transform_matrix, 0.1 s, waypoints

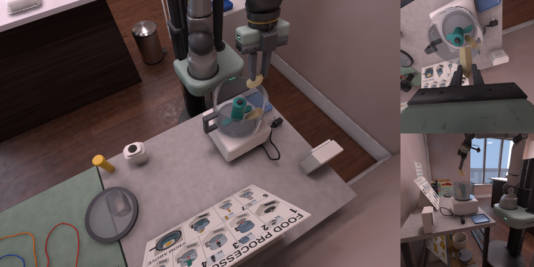R 455 -44 355, 28 -7 -96, 25 97 0, 22. Base. Camera 735 -348 747, -45 19 -87, 48 88 -6
matrix: -0.926 0.249 0.282 0.455 0.239 0.968 -0.071 -0.044 -0.291 0.001 -0.957 0.355; gripper: 0.022
base: 0.000 0.000 0.000

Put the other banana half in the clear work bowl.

matrix: -0.838 0.414 0.355 0.474 0.381 0.910 -0.162 -0.085 -0.390 0.000 -0.921 0.340; gripper: 0.020
